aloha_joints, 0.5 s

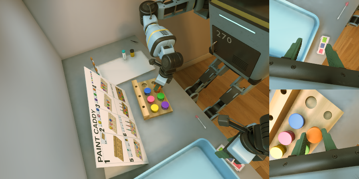R joints 112 17 -102 102 -108 89 139, 473 -68 62, 17 -21 -96, -78 -62 -1, 38. L joints 87 65 -52 112 88 -99 144, 457 338 170, 2 -14 -99, -98 -20 1, 60. Torso joints 411. Base. Camera 748 329 683, -20 -56 -80, -90 43 -8
[1.517, 1.137, -0.902, 1.957, 1.538, -1.721, 2.520, 0.55, 1.952, 0.295, -1.786, 1.780, -1.880, 1.558, 2.427, 0.35, 0.411, 0.000, 0.000, 0.000]

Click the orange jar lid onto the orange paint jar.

[1.516, 1.137, -0.902, 1.956, 1.538, -1.722, 2.520, 0.55, 1.928, 0.291, -1.802, 1.763, -1.907, 1.540, 2.426, 0.26, 0.411, 0.000, 0.000, 0.000]
